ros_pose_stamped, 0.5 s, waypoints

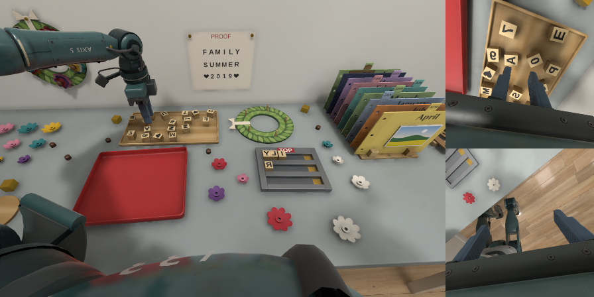R 318 -269 1135, 0 0 -100, 0 -100 0, 110. L 498 431 862, -1 -1 -100, 88 48 -1, 30. Base. Head 21 46. Camera 105 29 1237, 65 25 -71, 36 -93 0
right_pose: {position: {x: 0.3183, y: -0.2686, z: 1.1346}, orientation: {x: -1.000, y: 0.000, z: 0.000, w: 0.000}}
right_gripper: {position: 0.1100}
left_pose: {position: {x: 0.4980, y: 0.4313, z: 0.8618}, orientation: {x: -0.511, y: -0.860, z: 0.004, w: 0.001}}
left_gripper: {position: 0.0300}
base: {forward: 0.0000, left: 0.0000, turn_left: 0.000}
head: {pan: 0.368, tilt: 0.796}

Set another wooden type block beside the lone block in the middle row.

right_pose: {position: {x: 0.3183, y: -0.2685, z: 1.1348}, orientation: {x: -1.000, y: 0.000, z: 0.000, w: 0.000}}
left_pose: {position: {x: 0.5047, y: 0.5148, z: 0.8522}, orientation: {x: -0.500, y: -0.866, z: 0.001, w: -0.001}}
base: {forward: -0.0001, left: 0.0001, turn_left: 0.000}
head: {pan: 0.365, tilt: 0.795}
